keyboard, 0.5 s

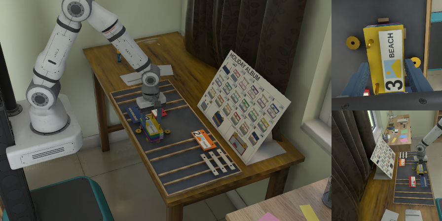R -51 1043 1306, 0 100 0, -92 0 -40, 56. Camera 1112, 0 60 80, 100 -1 0

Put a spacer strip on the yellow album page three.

> d65 r29 s57 x34
